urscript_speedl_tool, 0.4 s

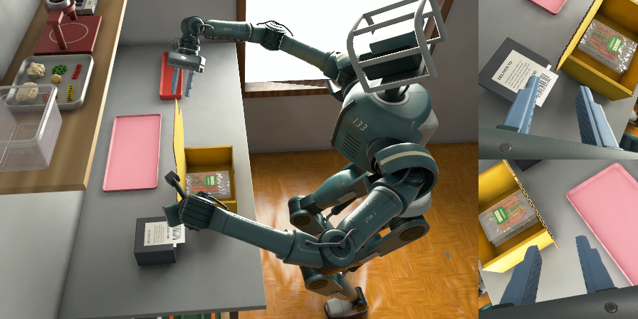R -188 866 1072, -20 74 -65, -96 -1 29, 37. L -141 874 623, -27 75 60, 91 1 41, 38. Base. Camera 1117, 0 74 67, 100 0 0

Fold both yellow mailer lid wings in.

speedl(in_tool([-0.011, -0.026, 0.086, 0.32, -0.16, -0.38]), a=5) # right
rq_move(169) # right
speedl(in_tool([0.036, 0.003, 0.109, -0.30, -0.11, 0.36]), a=5) # left
rq_move(166) # left
set_base([0.000, 0.000, 0.000])
